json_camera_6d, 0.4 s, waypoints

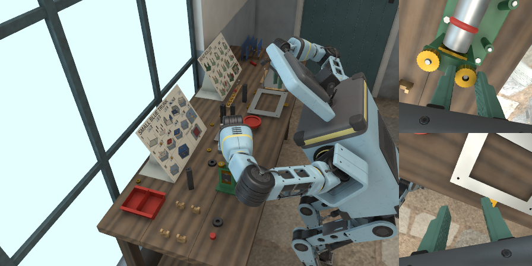R 414 -260 1689, 7 78 62, -26 -59 77, 42. L 137 130 1309, 7 78 63, 98 7 -19, 27. Base. Camera 1083, -7 -78 -62
{"right": {"position": [0.414, -0.260, 1.689], "rotation": [-0.964, 0.215, -0.159, -0.258, -0.587, 0.768], "gripper": 0.042}, "left": {"position": [0.137, 0.130, 1.309], "rotation": [0.196, -0.625, 0.756, 0.978, 0.073, -0.194], "gripper": 0.027}, "base": [0.000, 0.000, 0.000]}

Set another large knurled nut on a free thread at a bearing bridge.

{"right": {"position": [0.414, -0.260, 1.689], "rotation": [-0.964, 0.215, -0.159, -0.258, -0.587, 0.768], "gripper": 0.042}, "left": {"position": [0.137, 0.133, 1.311], "rotation": [0.395, -0.597, 0.698, 0.916, 0.201, -0.347], "gripper": 0.016}, "base": [0.000, 0.000, 0.000]}
